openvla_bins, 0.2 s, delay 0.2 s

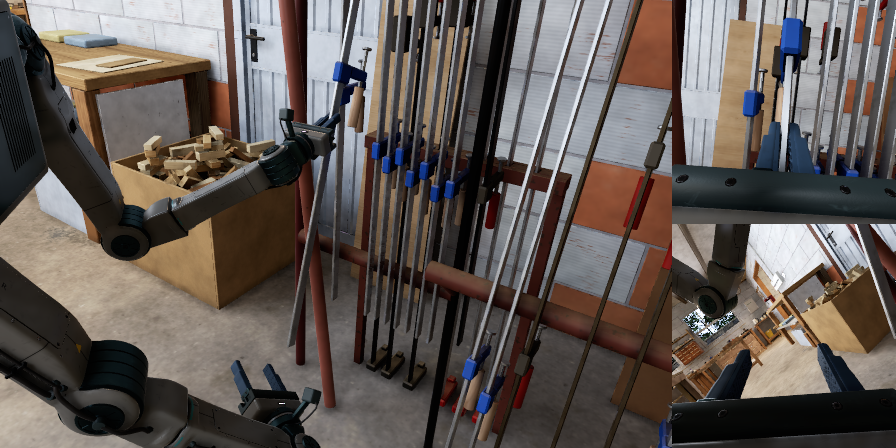R -164 290 994, -48 -55 69, 67 28 69, 70. L -8 -251 1188, 54 -60 58, 83 26 -50, 8. Camera 1406, 3 -89 -46

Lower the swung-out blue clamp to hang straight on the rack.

128 128 128 128 128 128 163 140 124 151 144 132 121 1
